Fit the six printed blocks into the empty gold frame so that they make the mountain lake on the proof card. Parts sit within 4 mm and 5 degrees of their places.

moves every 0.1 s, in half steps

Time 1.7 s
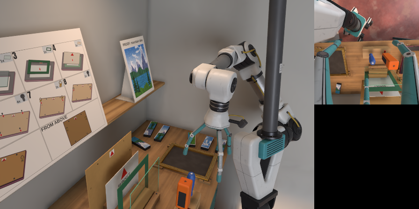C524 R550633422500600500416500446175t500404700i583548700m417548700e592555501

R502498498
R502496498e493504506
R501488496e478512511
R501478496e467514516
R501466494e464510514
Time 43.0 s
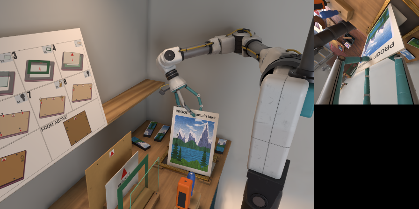C524 R547627497549579464538518591029t500505691i524516700m476516699e599543524

Rt500511495
Rt500511494
Rt500511494i495493500m505494500
Rt500511494i496492501m503492501
hold
Ri498492500
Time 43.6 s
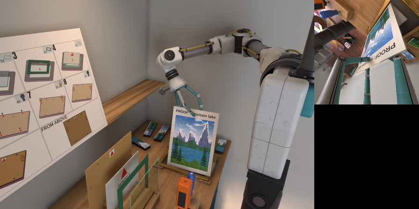C524 R547627497550579464538518591030t500507690i523517701m476517701e599543524

hold
Ri499492499m501493499
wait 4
R502484498
R502470498
R501454496
R501446496e510478498
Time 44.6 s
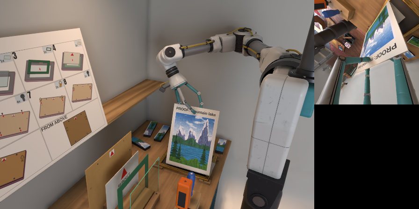C524 R547624497549579464538518591030t500507690i523516701m477517701e600542524

R499446496e503476497
R499452496
R499468496
hold
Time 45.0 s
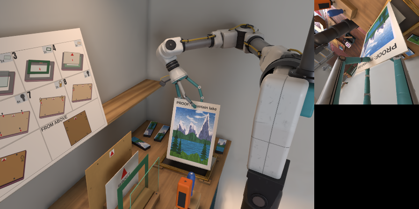C524 R547616497549579464538518591030t500507690i523517701m477517701e600538523

hold
hold
hold
R501488496500496500500
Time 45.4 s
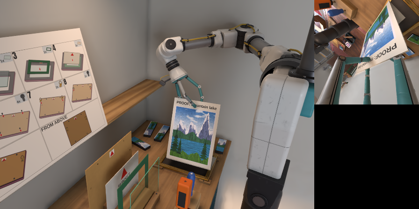C524 R547616497549579464538518591030t500507690i523517701m477517701e600538523

R502478498502490500500
R500464498502484500500
R500458500504480499500e489474494
R498450500504478499500e481456490
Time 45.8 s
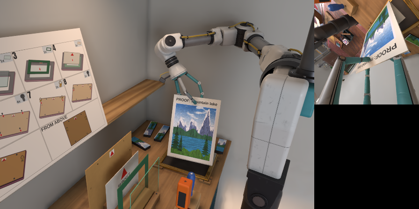C524 R547611498552579468531517593030t500507690i523517701m477517701e599536523

R500446502504474499500e479446486
R498438502504470499500e478438482
R497434505504468499500e479436480
R495432505504466499500e478432476
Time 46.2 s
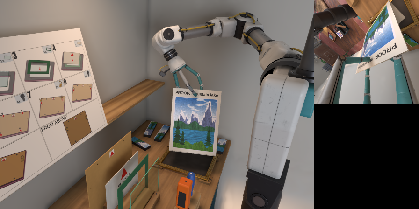C524 R547601500557580480514515598030t500507690i523517701m477517701e595526520

R493430506506466499500e482432473
R493430506506464501500e483432471
R492430508506464501500e487434470
R492432508504464501500e489436470
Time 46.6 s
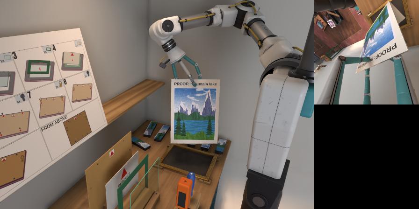C524 R546592502559580492496512599030t500507690i523517701m477517701e592514515

R490432510504464501500e492446473
R488434511504464501500e494448471
R486434511506464501500e495450470
R485434514506464501500e498456472
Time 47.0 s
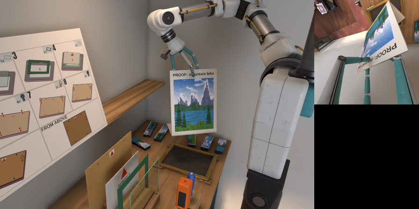C524 R543580506558581508474509596030t500507690i523516701m477517701e591505510

R482434512504464501500e500456471
R481438515504464501500e504456470
R481438516505464503500e507460474
R479440517505464503500e508462474
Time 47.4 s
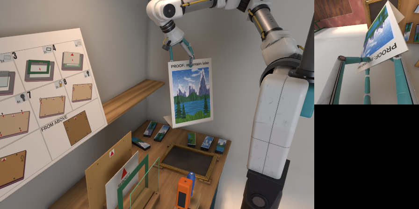C524 R540570510554581522454506589030t500507690i523516701m477517701e590497504

R477440517505464503500e510462473
R475442518505462503500e511470477
R473442518505462503500e513480487
R473444518505462503500e515492495
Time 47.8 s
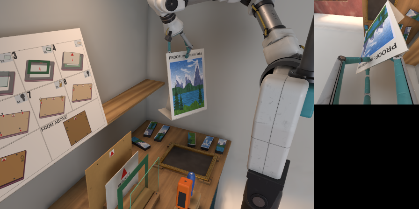C524 R535561515546581535436504577030t500507690i523516701m477517701e592491500

R472446521503464503500e514496499
R470448523503464503500
R468448523503464505500
R467452526503464505500
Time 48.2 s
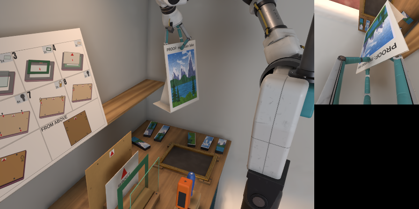C524 R529553520536582544422501562030t500507690i523516701m477517701e594490500

R467456526503464505500
R468462523503468503500
R470468521503470503500
R471472519503474503500
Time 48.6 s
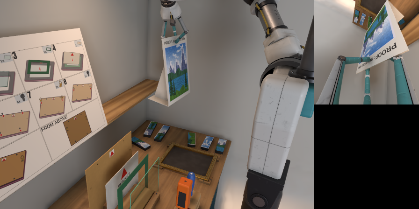C524 R523547525526582551412498547030t500507690i523516701m477517701e595491500

R475476516503476503500
R479482515503480503500
R482486510500484502500
R489492505500490502500
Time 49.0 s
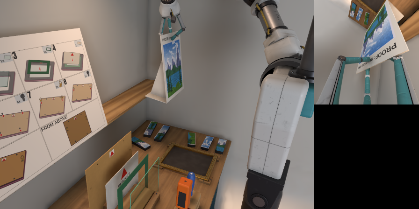C524 R520545528519582554407497538030t500507690i523516701m477518701e596492501

hold
R499496496
hold
hold
R488496501
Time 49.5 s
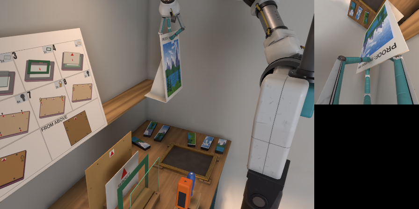C524 R519545528517582554407496536030t500507690i523516701m477518701e596492502

R473498508e479500497
R456500514e464500496
R445500520e456502493
R439498522500500502500
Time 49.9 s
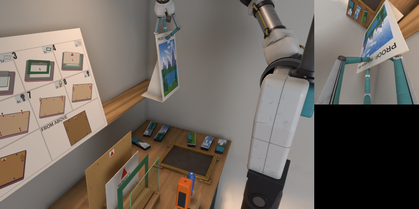C524 R514545530517582554407496536030t500507690i523516701m477518701e591492501

R438500524
R436498524
R434500525
R432498527
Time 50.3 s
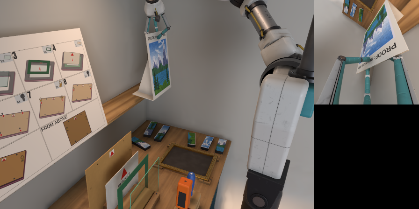C524 R502545535517583554407496536030t500507690i523516701m477518701e581493499

R432498525502498502500e440514487
R434500525e439514485
R436500524e439516483
R438504524e439522485
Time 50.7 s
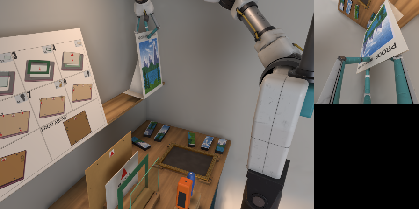C524 R491546540517582554407496535030t500507690i523516701m477518701e571495496

R442510523500500502500e442526486
R454518516
R468526511
R484524503
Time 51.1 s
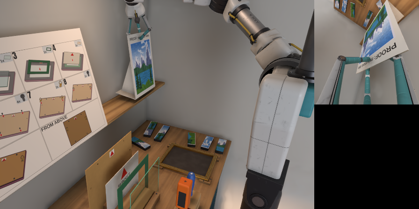C524 R482549544516583554407495536030t500507690i523516701m477518701e562499494

R494522501
R498518498
R499516496500498502500
hold
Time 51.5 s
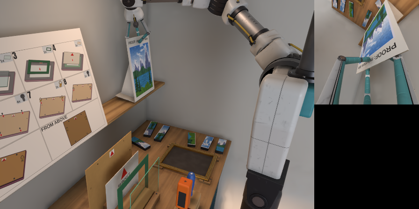C524 R481553545516582554407495535030t500507690i523516701m477518701e561500495

hold
hold
hold
hold
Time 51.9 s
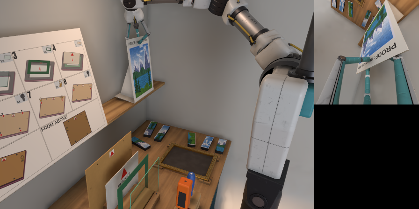C524 R481554545515583554406494535030t500507690i523516701m477518701e562501496

R496500499
R488500503500500498500
R482502504
R479500505
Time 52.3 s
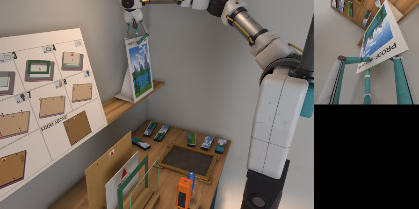C524 R480554545515583554406495535030t500507690i523516701m477518701e560502495

R479502505500500498500
R480500504
R481502506
R481502506
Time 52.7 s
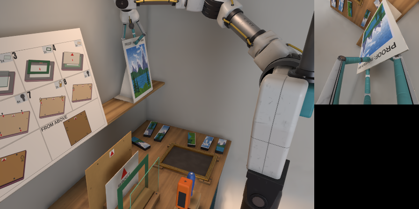C524 R477555547517583554406496535030t500507690i523515701m477518701e555504493

R481502506500500498500
R483502506
R486502503
hold
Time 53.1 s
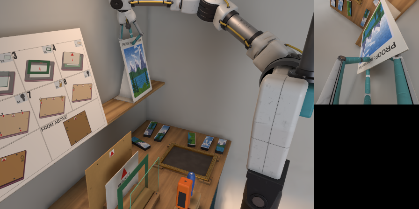C524 R473555549518583553406498535030t500508690i523514701m477519701e550506491

hold
hold
Rt500488505
hold
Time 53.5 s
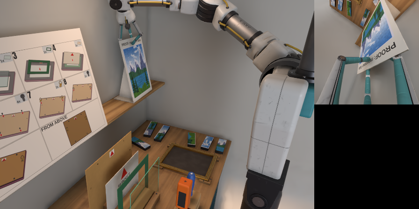C524 R473555549518583553406497535029t500506691i523514701m477518701e550507491

Rt500488505
Rt500487505i499498500
Rt500487504m502497500
Rt500488503m502497500
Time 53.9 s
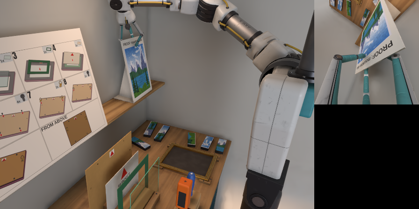C524 R473556549517583553406497535028t500487698i521509700m477511700e550507491

Rt500491501
Rt500492500
Rt500492500
Rt500492500
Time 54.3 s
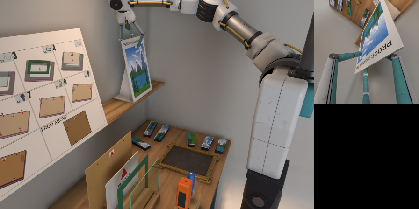C524 R473556549517583553406497535034t500476699i521509700m479509700e550506491

Rt500491500
Rt500491500
Rt500491500
Rt500491500
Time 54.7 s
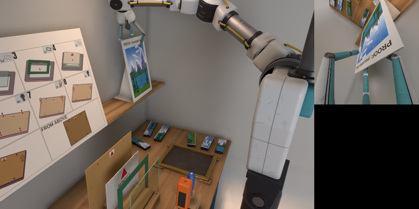C524 R473556549517583553406497535042t500464699i521509700m479509700e550506491

R499498496t500503500i507508499m493508499
R496498499t500500501i512511499m488510499
R490498500t500495500i516512499m484512499
R488496503t500486500i516510500m484510500
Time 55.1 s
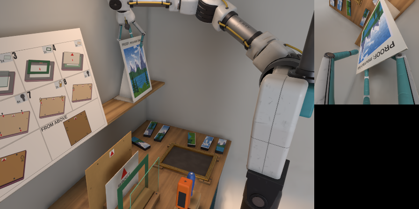C524 R472556549517583553406497535062t500461700i532518700m468518699e549507490

R488488501t500483500i516509500m484509500
R494472499t500483500i516509500m484509500
R498458498t500483500i516509500m484509500e480496476
R499448496502500502500t500483500i515509500m484509500
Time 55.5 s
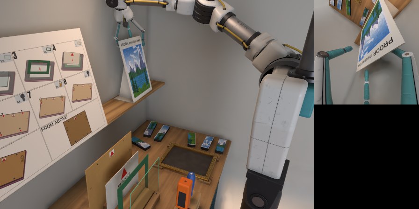C524 R470554550518583553406497535102t500442700i550528700m451529700e546507488

R497436497503500503500t500483500i515509500m485509500
R497424497t500483500i515509500m485509500
R512422489501502504500t500483500i515509500m485509500
R539428471497504507500t500483500i515509500m485509500
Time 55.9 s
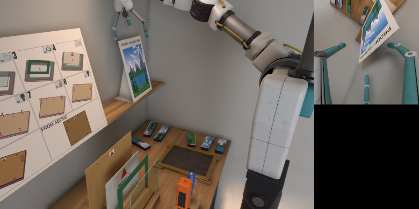C524 R469543550516583554406496535147t500420700i569540700m431540700e543505483

R571444451494508510500t500487500i512507500m488507500e589440533
R599462437492510510500e624434550
R615482427490510510500i502501500m498501500e635444554
R616496423488510509500e632460551
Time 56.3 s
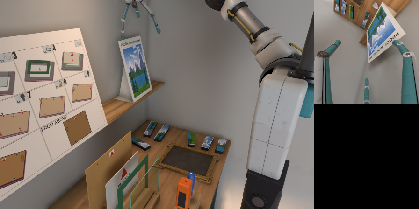C524 R480535543514585551408492539175t500404700i584548700m416549700e561494490

R612506422486512509500e627474546
R607518421484514510500e618486543
R599536421482516512500e610498541
R588560425482518512500
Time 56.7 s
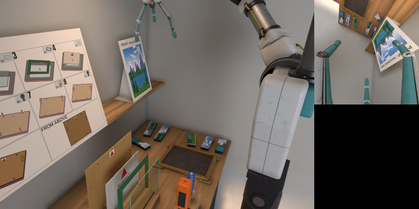C524 R501538529512590543412489546175t500404700i583548700m417548700e583490497

R569582433480518513500
R549602444480518511500
R531614454480518511500e546542541
R516624462481516508500e531546538
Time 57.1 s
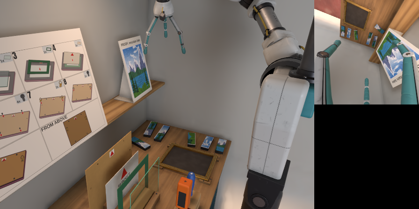C524 R510551520509594534417488555175t500404700i583548700m417548700e594495504

R507628468483516508500e520548536
R501630469483516508500e515552538
R500628471484516510500e512554536
R500628471484516510500e512556536
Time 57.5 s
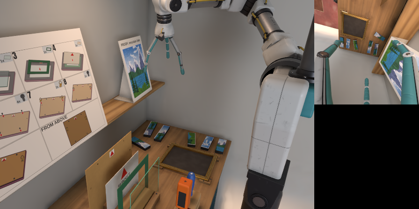C524 R511573515507597524423490564175t500404700i583548700m417548700e596503509

R502628473484516510500e512558534
R502628473483516508500e509558533
R500630473483516508500e506558529
R500630471483516508500e504560528
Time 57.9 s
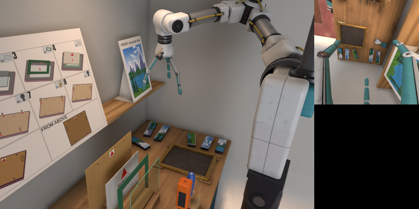C524 R511597509504599513431493572175t500404700i583548700m417548700e597511514

R500626471483516508500e504560526
R502620473483514506500e501560524
R501604477485512505500e500554520
R502584481489510505500e500552518
